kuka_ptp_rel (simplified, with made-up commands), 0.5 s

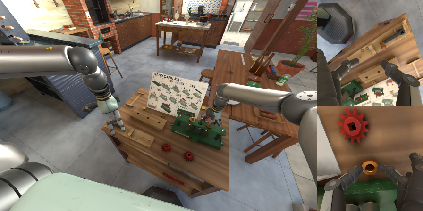R joints 93 21 -126 62 -59 18 -121, 652 -237 32, 1 0 -100, -25 -97 0, 29, tips 0 -24 145, 23 86 141, 0 22 146, -23 85 141. L joints 135 61 -128 129 -79 16 12, 415 315 235, 1 0 -100, 77 64 1, 46, tips 0 32 145, 23 -98 133, 0 -31 147, -23 -99 132. Torso joints 750. Base. Camera 134 18 678, 68 15 -72, 22 -98 0

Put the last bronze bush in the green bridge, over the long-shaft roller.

R: PTP_REL {A1 9.11, A2 3.22, A3 3.64, A4 7.81, A5 -8.34, A6 1.28, A7 5.92}
R: GRIP(14.1)
R: SET_index({index_x 0.0, index_y -4.9, index_z 1.8})
R: SET_ring({ring_x 0.0, ring_y -3.3, ring_z 1.7})
L: GRIP(46.6)
